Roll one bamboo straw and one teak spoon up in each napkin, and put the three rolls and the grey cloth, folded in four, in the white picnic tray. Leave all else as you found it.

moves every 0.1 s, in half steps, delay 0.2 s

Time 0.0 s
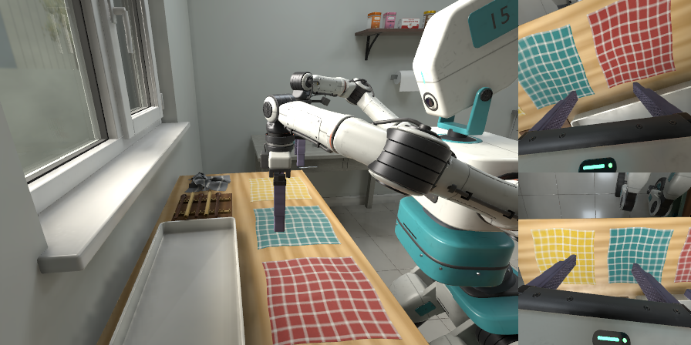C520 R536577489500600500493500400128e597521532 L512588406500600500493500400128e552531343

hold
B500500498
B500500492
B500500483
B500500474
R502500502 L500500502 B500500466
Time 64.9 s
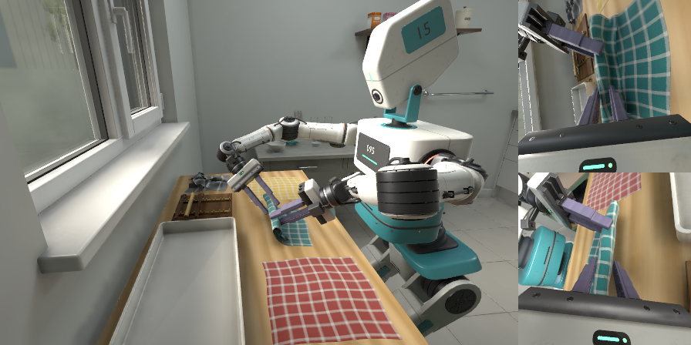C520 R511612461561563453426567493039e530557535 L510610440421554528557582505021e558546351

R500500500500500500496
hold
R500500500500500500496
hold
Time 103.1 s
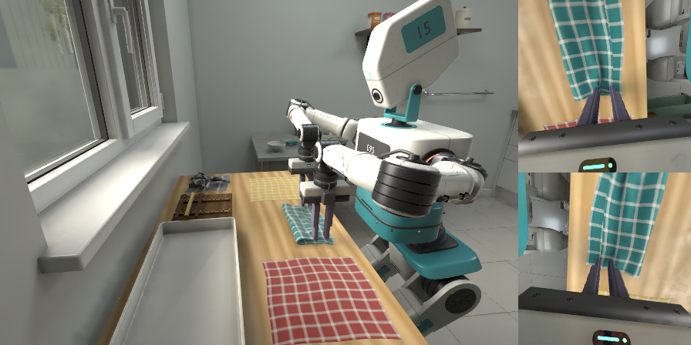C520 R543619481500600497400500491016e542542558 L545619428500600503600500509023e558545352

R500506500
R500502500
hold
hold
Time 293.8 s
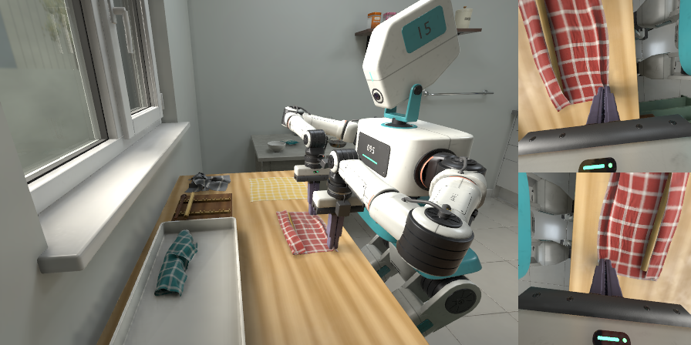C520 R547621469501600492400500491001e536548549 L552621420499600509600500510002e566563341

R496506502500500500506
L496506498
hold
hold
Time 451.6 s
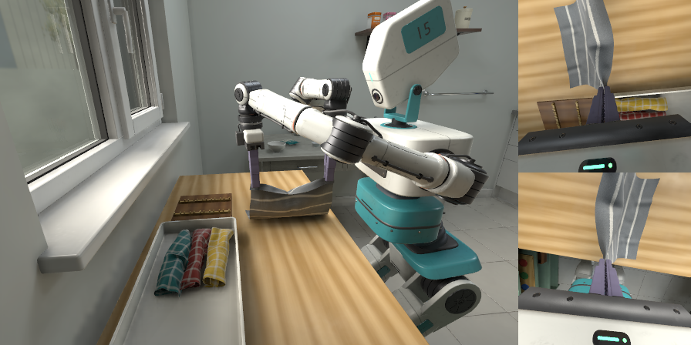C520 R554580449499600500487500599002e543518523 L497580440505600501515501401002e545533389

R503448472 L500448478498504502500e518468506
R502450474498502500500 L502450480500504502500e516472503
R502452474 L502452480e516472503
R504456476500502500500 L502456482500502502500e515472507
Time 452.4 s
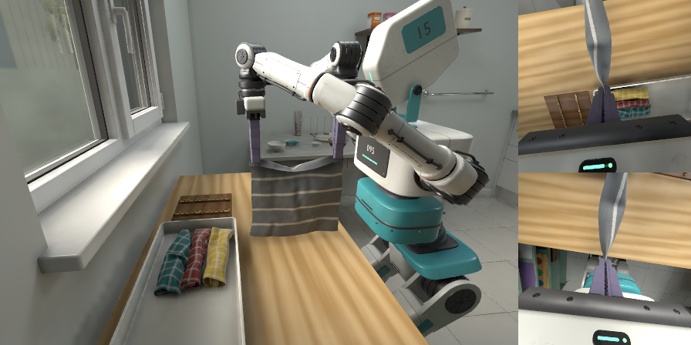C520 R555558437500600500490500599002e550510510 L497559432502600501511501401002e552520390

hold
R500500500
hold
hold
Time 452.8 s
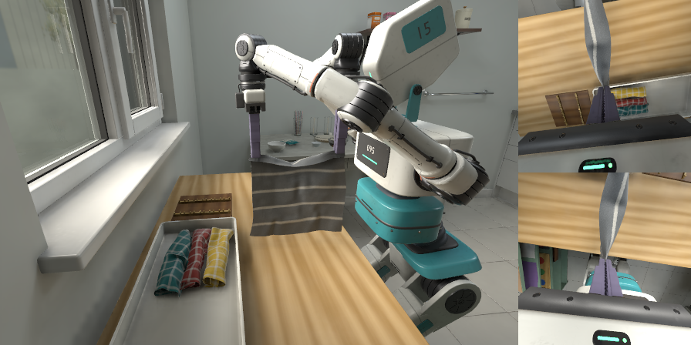C520 R555555436500600500490500599002e552509508 L497555430502600501510501400002e553519391

hold
hold
hold
hold
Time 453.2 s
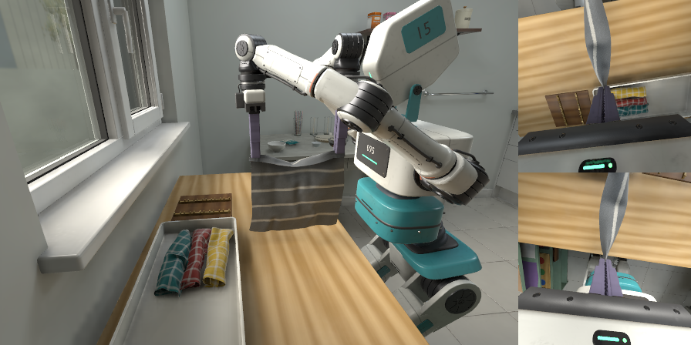C520 R555555436500600500490500599002e552509508 L497555430502600501510501400002e553519391

hold
hold
hold
hold
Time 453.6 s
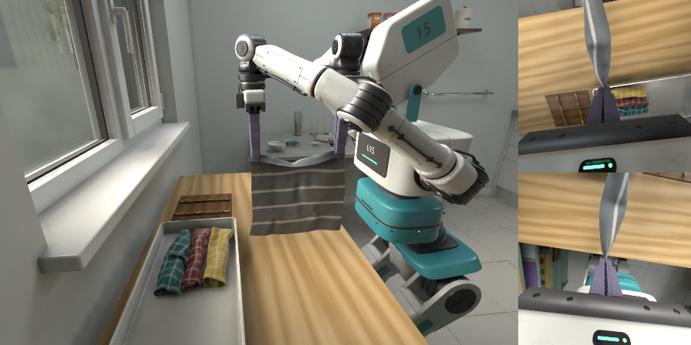C520 R555555436500600500490500599002e552509508 L497555430502600501510501400002e553519391

hold
hold
hold
hold
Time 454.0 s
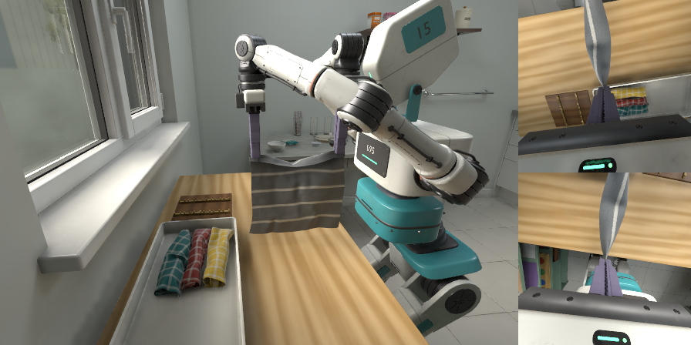C520 R555555436500600500490500599002e552509508 L497556430502600501510501400002e553519391

hold
hold
hold
hold
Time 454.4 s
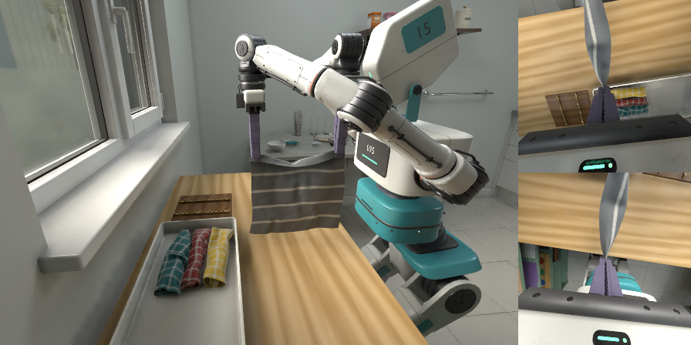C520 R555555436500600500490500599002e552509508 L497555430502600501510501400002e553519391

hold
hold
hold
hold
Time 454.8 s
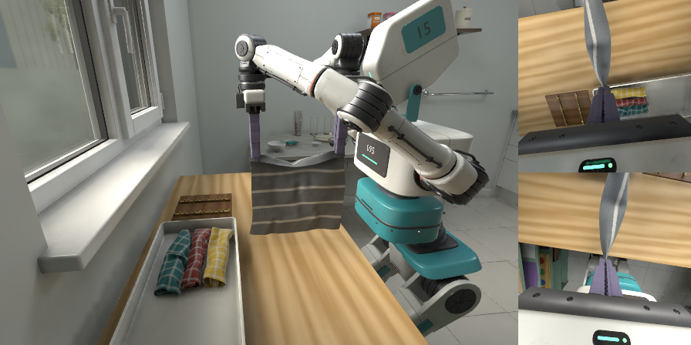C520 R555555436500600500490500599002e552509508 L497555430502600501510501400002e553519391

hold
hold
hold
hold
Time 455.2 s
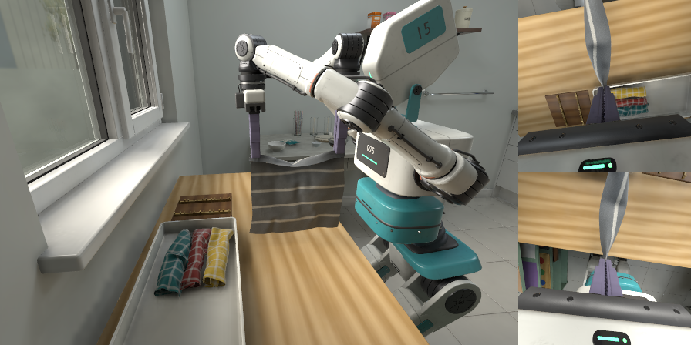C520 R555555436500600500490500599002e552509508 L497555430502600501510501400002e553519391

hold
hold
hold
hold
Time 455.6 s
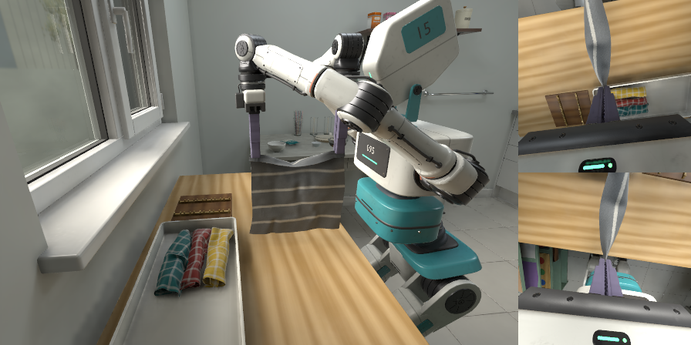C520 R555555436500600500490500599002e552509508 L497555430502600501510501400002e553519391

R500502500 L498502500
R500504502 L496504502500500502500
R502506502502502500500 L494506501
R502508502 L492508501
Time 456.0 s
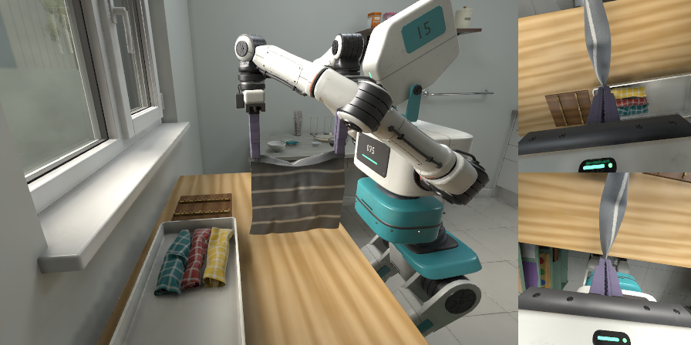C520 R555555436500600500490500599002e552509508 L497556430502600501510501400002e553519391

R502510502 L492510501502500502500
R502510504 L494510503
R502510504502500500500 L496510504
R502512504 L496510504502502500500
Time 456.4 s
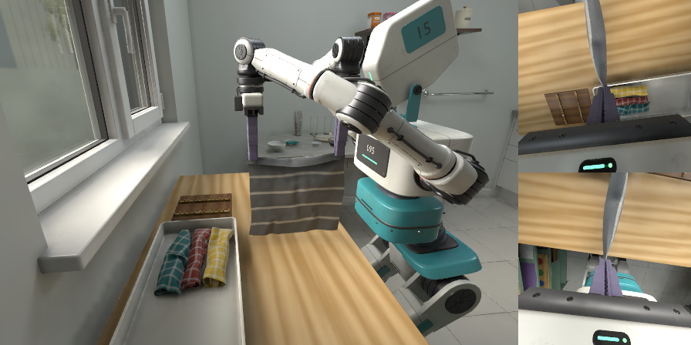C520 R556557436500600501491499600002e551510508 L495558431500600501510501400002e552519391

R499516508 L497514508
R499518512502500498500 L499516512502500502500
R498520520 L498520518
R498522524502500500500 L498522524504500500500
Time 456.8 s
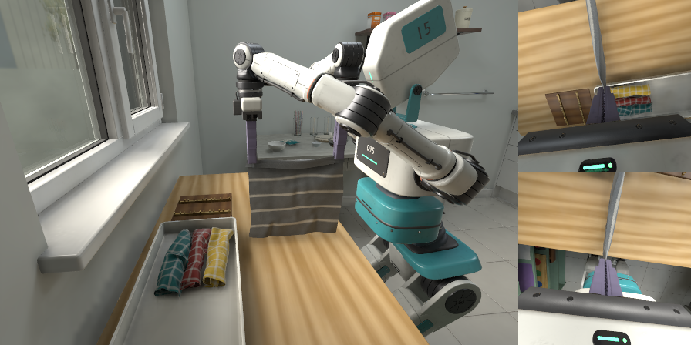C520 R556560437500600502490498600002e550510509 L495560432500600502509502400002e552521390

R497526528502500500500 L497526530
R497526530504500500500 L497528532502500500500
R497528532 L497528532502500500500
R497528532504500500500 L497528530504500500500
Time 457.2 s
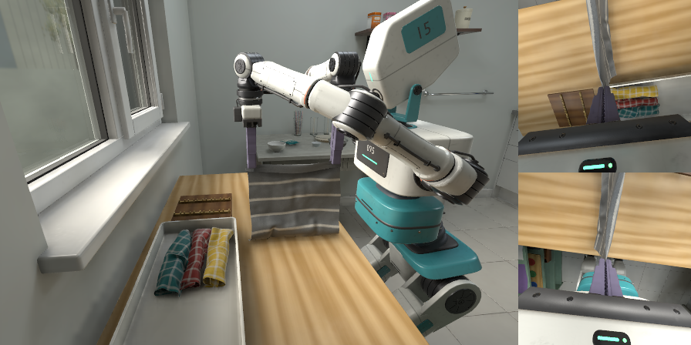C520 R555566443500600504490497599002e548512514 L494566438500600504509504401002e550523391

R497530530 L497530530504500500500
R497530530504500500500 L497530530504500500500
R497530532 L497532532504500500500
R497532532504500500500 L495532534
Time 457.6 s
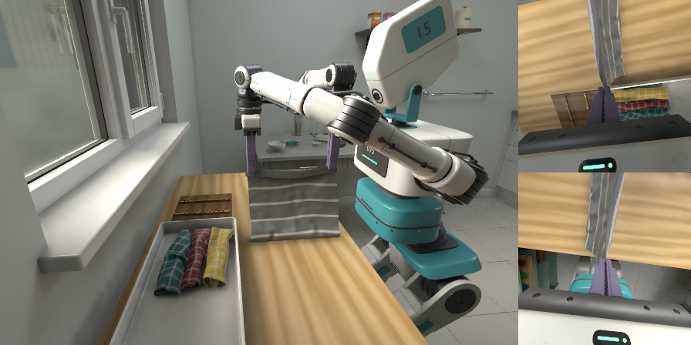C520 R554572450500600506490494599002e546514519 L494572444500600506510506401002e548525392

R497534534 L495532534504500500500
R497534534504500500500 L497534532
R497532532504500498500 L497532532504500502500
R497530530504500498500 L497532530504500502500
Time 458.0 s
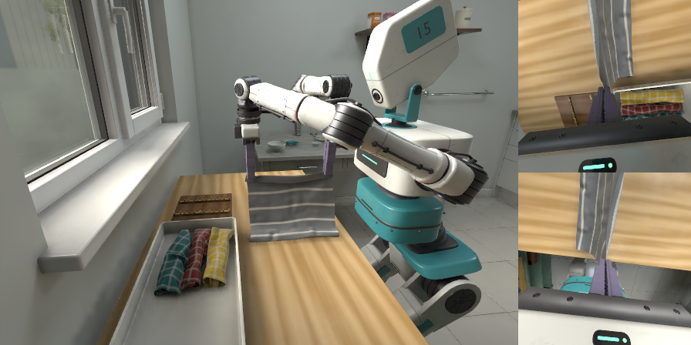C520 R554579458499600508490492599002e544517525 L493580452500600509510509401002e546529395

R497532530504500500500 L497532530506500501500
R497532530504500500500e500506522 L497532532
R497532532504500500500 L497534532504500500500
R497532532504500500500 L497534530504500500500e495510514
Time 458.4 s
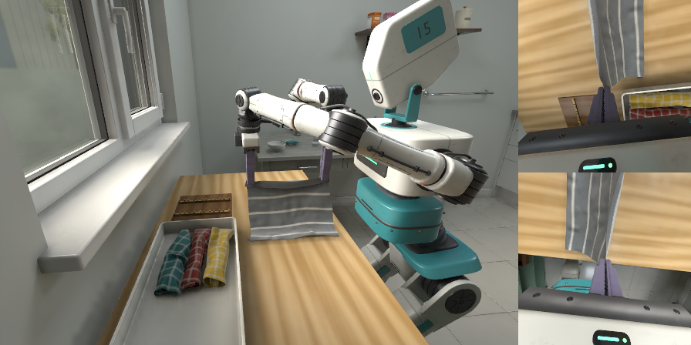C520 R553586463500599511490489599002e542521530 L492586458499599511510511401002e545532397

R497532528504502500500 L497532528504502500500
R498528526506500501500 L496528526504500500500
R498524522 L498522522504500500500
R499518516 L499516516
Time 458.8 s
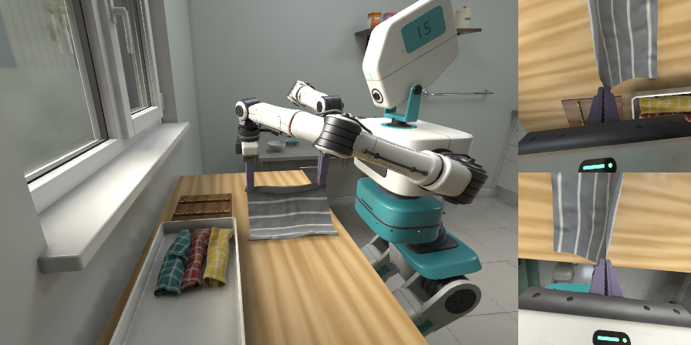C520 R553594471499599514490486599002e542523535 L492594465499599514509514401002e543535401

R499508508 L499510508502500502500
R500502502
hold
L500498500
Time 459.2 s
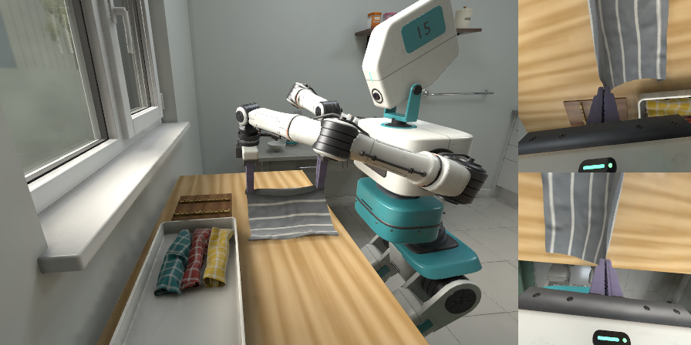C520 R552597474499599515490485598002e541524537 L491597468498599516509516402002e543538402

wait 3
L500498502
hold
L500500500
hold
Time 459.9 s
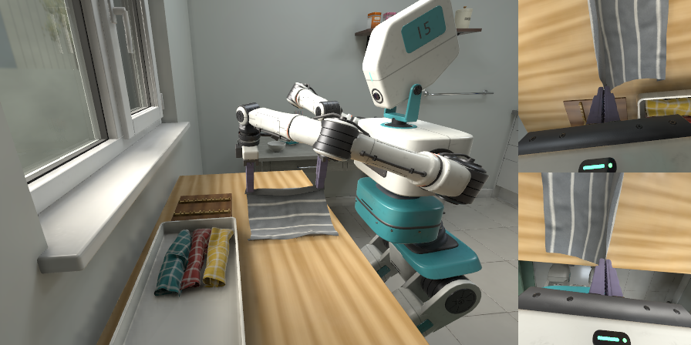C520 R552597474499599515490485598002e541524537 L491597468498599516509516402002e543537402

hold
R499498508504502500500 L499500508504500498500
R499498516508502501500 L499498514506500499500
R498498520510500501500 L498496520508500501500
R498498524510500501500 L498496524510500503500
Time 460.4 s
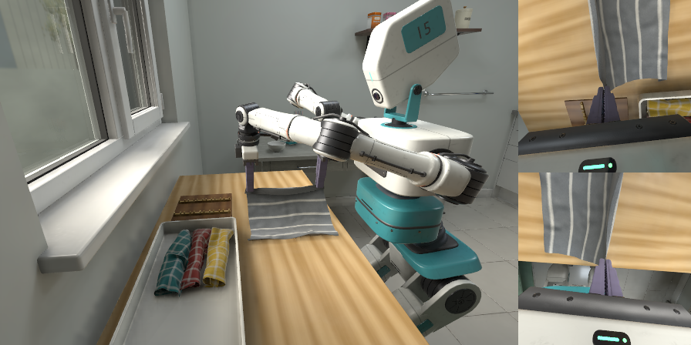C520 R552597475499599517491483598002e541524537 L491597469499598518510518402002e543538402

R498496526510500501500 L498498526512500501500
R498496526512500501500 L496498526512500501500
R498496526512500501500 L496496526512500501500
R497496528512500501500 L497496528512500501500
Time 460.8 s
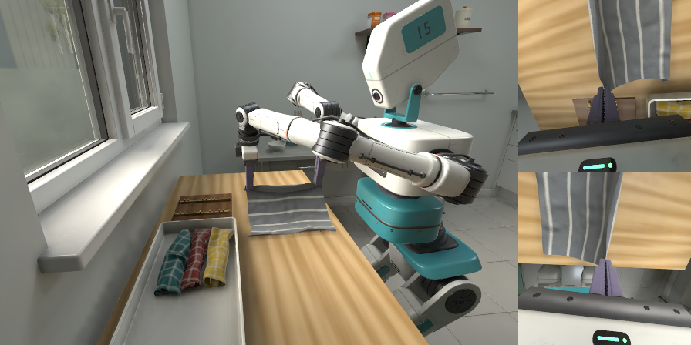C520 R552596480498597524491476597002e542523538 L491596474498597525510525404002e542539402

R497496528514500501500 L497496530514500501500
R497496530514500501500 L497496530514500501500
R497496530514500501500e512482501 L497496530514500501500
R497496532514500501500e520472500 L497496532514500501500
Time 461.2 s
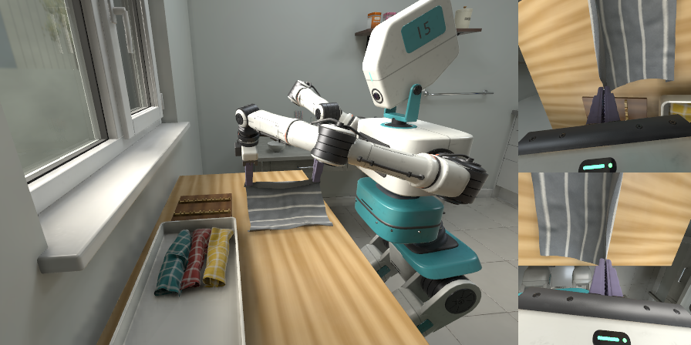C520 R551595486497594534491466594002e542522537 L490595481497594534509534406002e542541402

R497496530514500501500e514478499 L497496530512500503500
R497496528512500501500e508488501 L497494528512500503500
R498496524510500501500e508490501 L498496524510500501500
R498496518508500501500e508488499 L496498518508500501500
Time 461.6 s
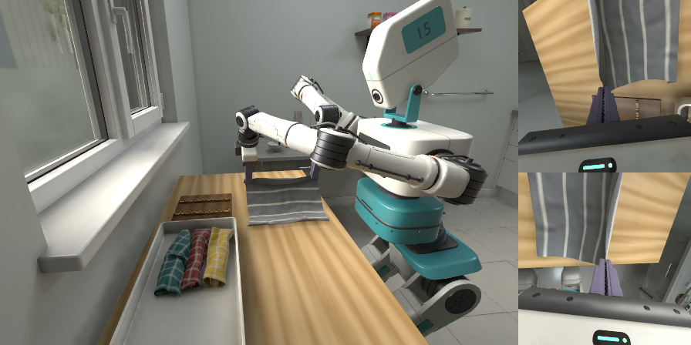C520 R550594493496590543491457590002e545518537 L489594487496590543509543410002e541543402

Re506490499
R500500502 L500500502502500500500
L500500500
hold
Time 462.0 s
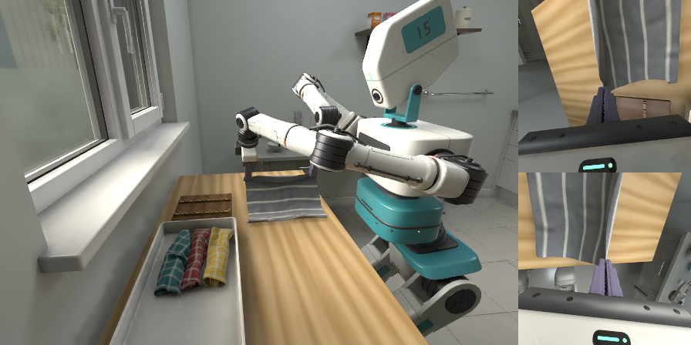C520 R550594496496588547492453588002e547516537 L489594491495588547508547412002e541544402

hold
R500494496498500500500 L500492496498500500500
R503484490496500500500 L503484490496500500500
R503474486496500500500e514482499 L503474486496500500500
R501470484494500499500e526468498 L504470482494500499500
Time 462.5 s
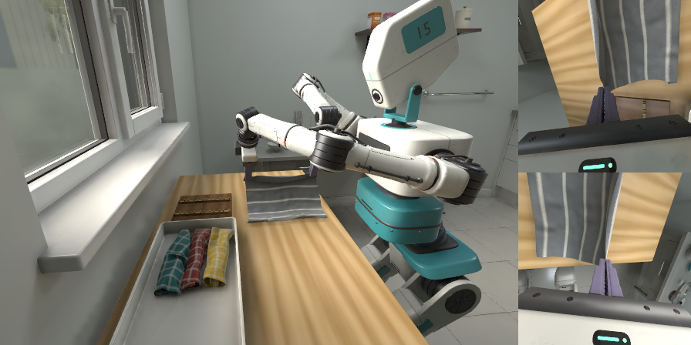C520 R550594496496588547492453588002e547516537 L489594490496588547509547412002e541544402

R504468482494500499500e524472500 L504466482492500499500
R504464480492500499500e518482502 L506464482492500499500
R502462478492500499500 L506464478492500499500
R502462476492500499500 L504462476492500499500
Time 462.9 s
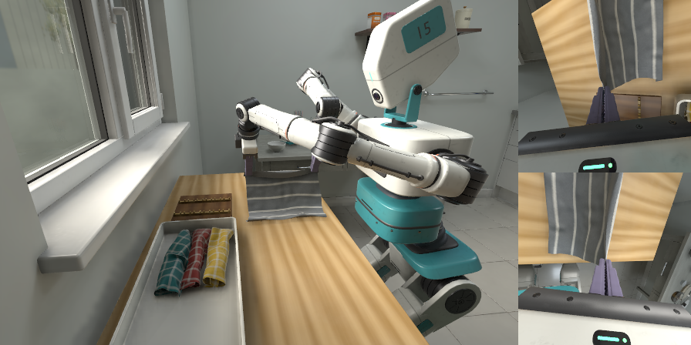C520 R551587492496591542491458590002e551511537 L490587487496590542509543410002e542539403

R504464478492500499500 L504464478492500499500
R504466480492500499500 L504466480492500499500
R502466478492500499500 L502466478492502499500
R502466476492500499500 L502466476490500499500
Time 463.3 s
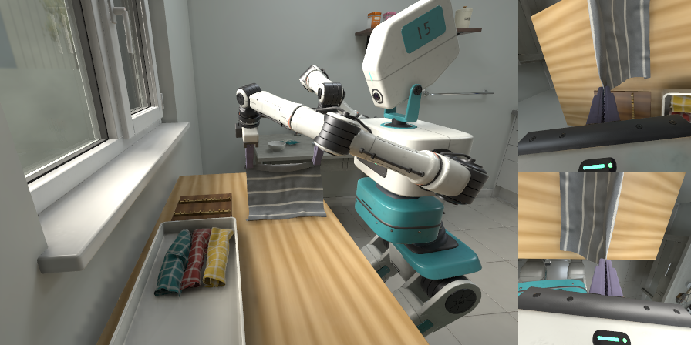C520 R551579487497593536491463593002e554508538 L491579482496593537509537408002e544534404

R502466476492500499500 L502466476490500499500
R502464476492500499500 L502464476490500499500
R503464472492500499500 L503464472492500499500
R503464472490500499500 L503464472492500499500
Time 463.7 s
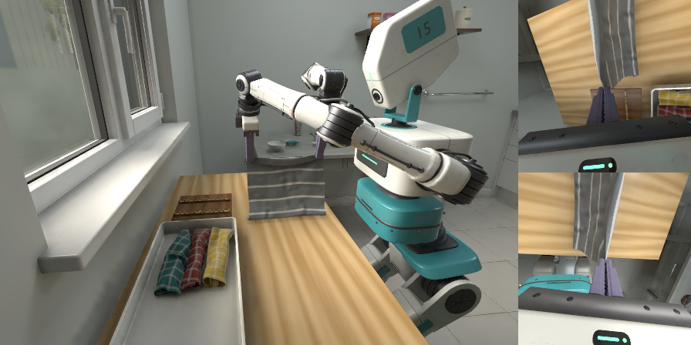C520 R552571482497595530491469595002e556507537 L491571477497595531509531405002e546530408

R502466474490500499500 L503464472490500499500
R502468476492500499500 L502468476490500499500
R502470476492500499500 L502470478492500499500
R502472478492500499500 L502474478492500499500
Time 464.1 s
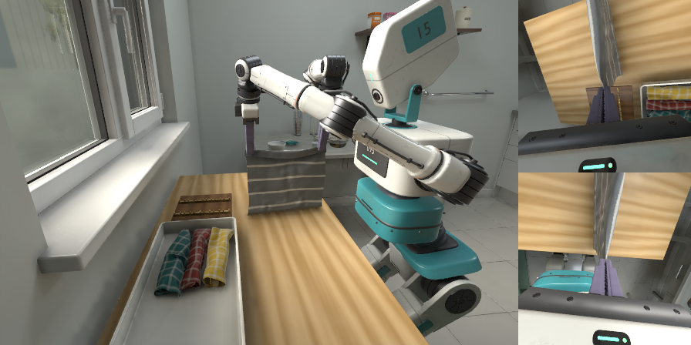C520 R552564477498597524491475596002e557505535 L492564471498597526509526404002e549526412

R501478484494500499500 L501482486494500499500
R501482486496500500500 L501492494
R501488490 L500498498498500500500
R500496496
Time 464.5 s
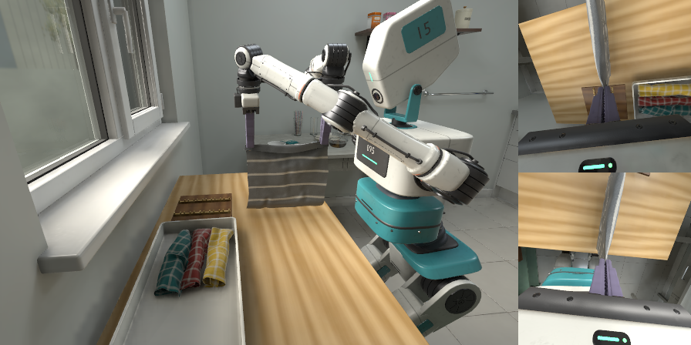C520 R553557472498598519491481598002e558504533 L492557467498598520509520402002e551524419

L500500500
R500502500498500500500
R500500500
hold
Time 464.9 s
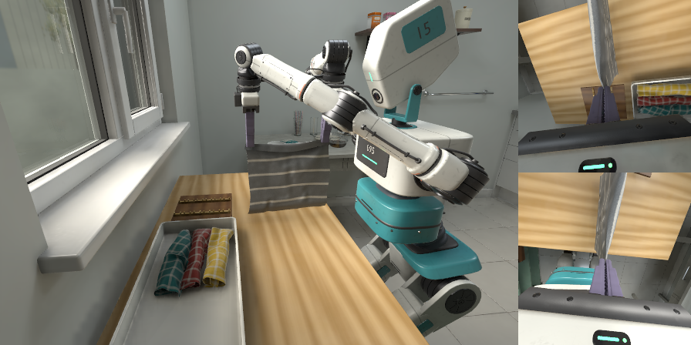C520 R553555471499598518490482598002e558503532 L493557466498598519509519402002e552524420

hold
hold
hold
hold
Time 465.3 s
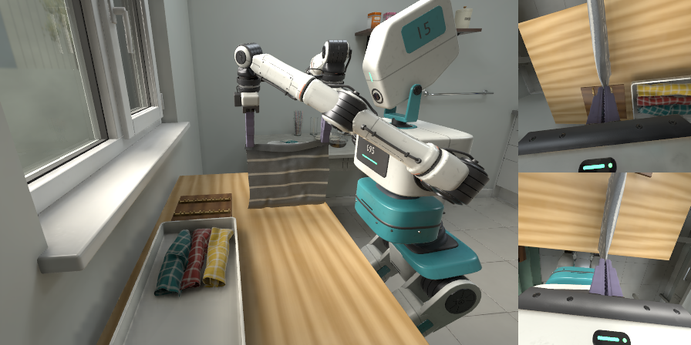C520 R553555471499599517490483598002e558503533 L492557466498598519509519402002e552524420

hold
hold
hold
hold
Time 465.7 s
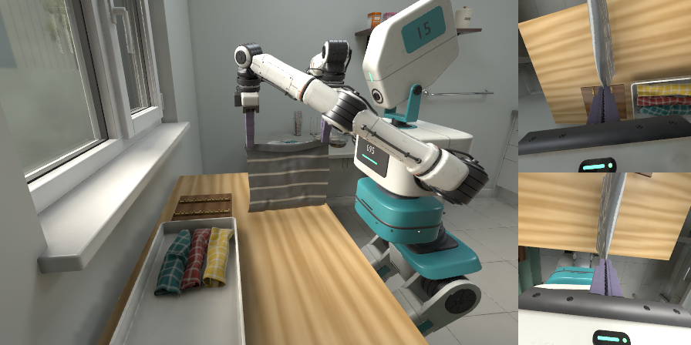C520 R553555471499599517491483598002e558503533 L492557466498598519509519402002e552524420

hold
hold
hold
R501502494 L501500494
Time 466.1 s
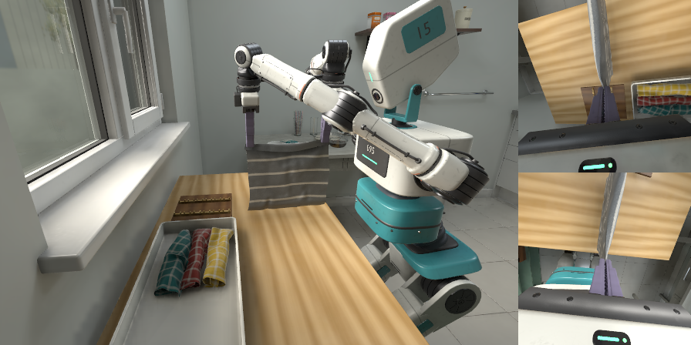C520 R553555471499599517491483598002e558503533 L492557466498598519509519402002e552524420

R503504468 L503500464
R506506436 L506500432
R507508420e505490426 L508500414500500500500
R509508406 L511502401498500500500
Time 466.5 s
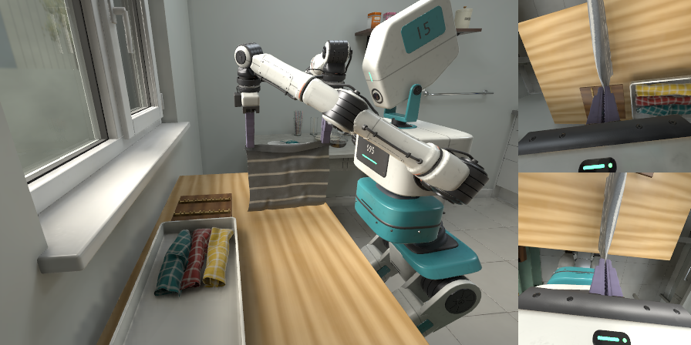C520 R553556469499599517490483598002e558503530 L493557465498598518509518402002e551523414

R510506386 L513504385e514494387
R506528434500500500500 L506526434
R497562534502500500500 L497560534502500498500
R486582605502500500500 L490586606504500498500
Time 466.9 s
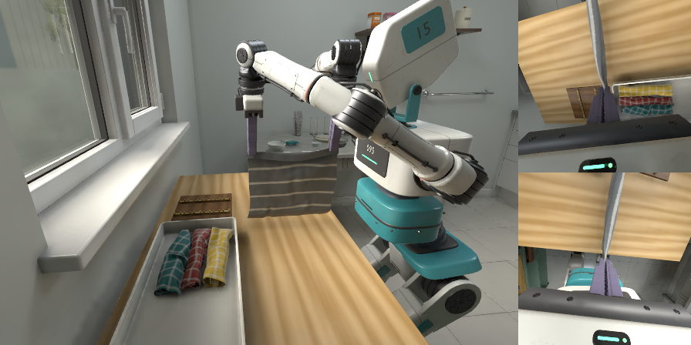C520 R555557447499598518490482598002e560502509 L495557441497598518509518402002e551522388

R487588615504500500500 L489592616506500501500
R493584598510500501500 L491586596510500503500
R494578586512500501500 L492578586510500503500
R493570576510500501500 L493570578510500501500
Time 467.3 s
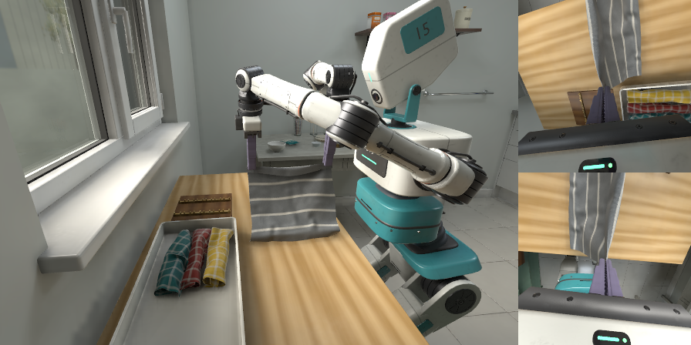C520 R554574462498598520491480598002e554506523 L493574456498598521509521403002e547529392

R494560564510500501500 L492562564510500501500
R496550548508500501500e494510520 L494550548510500501500
R497540536506500501500 L497538536508500501500
R498528524504500500500 L498528526
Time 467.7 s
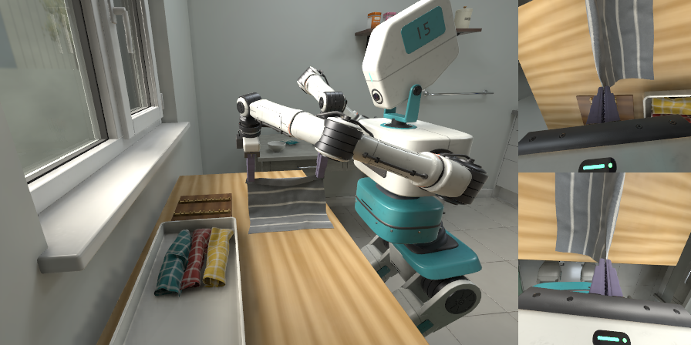C520 R552590478497596528491472596002e551511533 L492590473498596528509528404002e543537398

R499518516 L498520518
R499510508 L499510508
L500504502
hold
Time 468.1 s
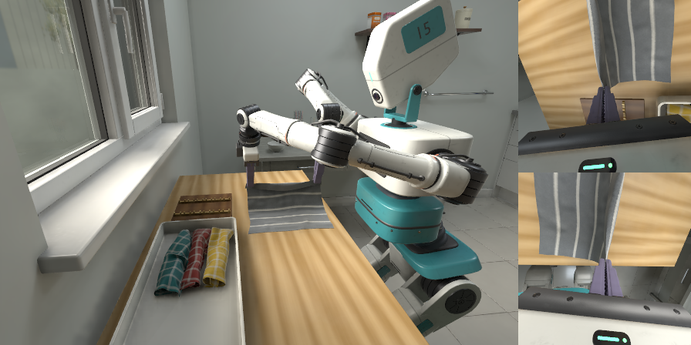C520 R552596484497595531491469595002e550512536 L491596479497595531509531405002e541541401

L500500500
hold
L500500498
R501502494498500500500 L501502492498500500500
R499504486494500499500 L501504488496500500500
R500506482492500499500 L501506484492500499500
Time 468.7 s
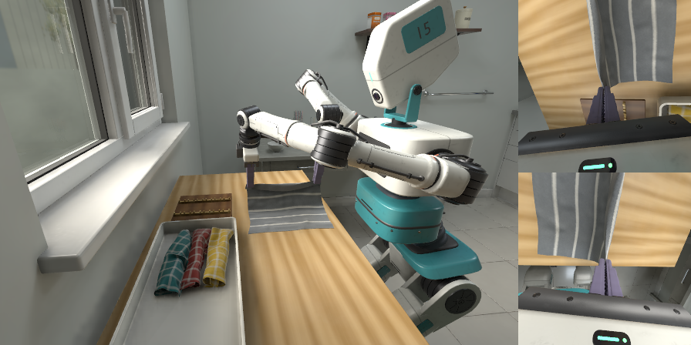C520 R552597485497595531491469595002e550512536 L491597479497595531509531405002e541542401

R502508480492500499500 L500508480492500499500
R502510478492500499500 L500508478492500499500
R500510474490500499500 L500510474490500499500e504490496
R501512472488500499500 L501512470488500499500
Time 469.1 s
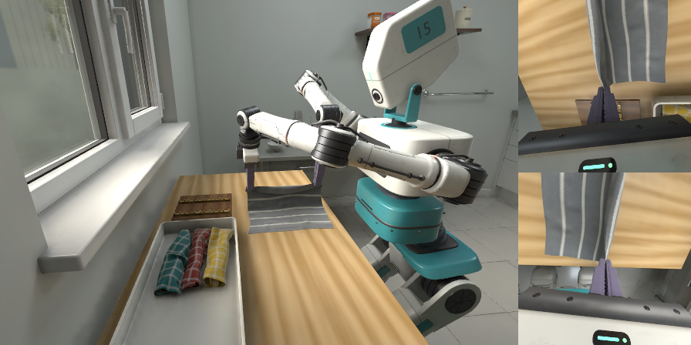C520 R552598481498597526491474596002e549513536 L491598476498596526509527404002e541541401

R501514470488500499500 L503512468488500499500
R501516464488500499500 L501516464488500499500
R502516460488500499500 L500516462488500499500
R502518462486500499500 L502518462486500499500
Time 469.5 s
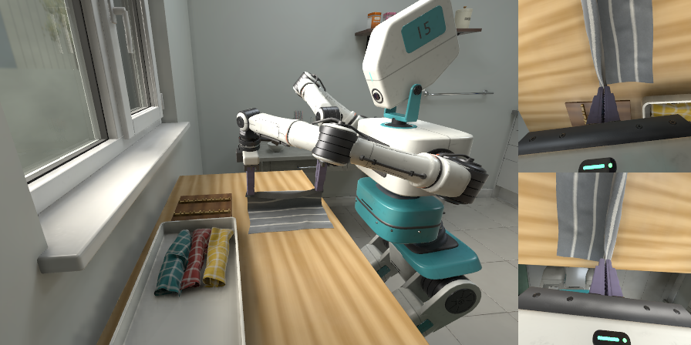C520 R552601476498598519490481598002e547515535 L492601470498598520509520402002e542540400

R501518464486500499500 L502520462486500499500
R501518466486500499500 L501518464486500499500
R501520464486500499500 L501520464486500499500
R501520466486500499500 L501520466486500499500
